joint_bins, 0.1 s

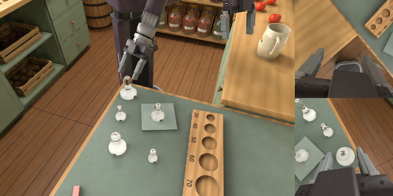R joints -16 24 74 102 68 -44 26, 261 -280 107, 20 -62 -76, -95 -32 1, 59. L joints -15 15 30 116 0 -6 0, 438 89 247, 41 -11 -91, -26 -97 0, 94. Torso joints 810. Camera 844 -586 657, -57 39 -73, 56 83 0

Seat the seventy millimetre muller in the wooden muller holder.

132 133 129 122 124 127 128 160 128 128 128 128 128 128 128 255 128
